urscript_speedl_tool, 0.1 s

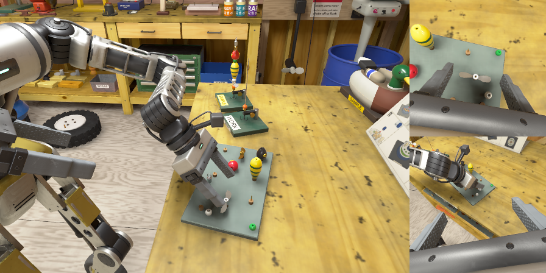R -183 225 298, 70 58 42, 60 -16 -78, 110. L 35 432 442, 61 77 -19, -31 0 -95, 80. Base. Camera 505, -1 56 83, 100 1 0

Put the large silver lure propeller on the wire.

speedl(in_tool([0.000, 0.000, 0.000, 0.00, 0.00, 0.00]), a=5) # right
rq_move(0) # right
speedl(in_tool([-0.004, 0.005, 0.006, 0.00, 0.00, 0.00]), a=5) # left
rq_move(69) # left
set_base([0.000, 0.000, 0.00])
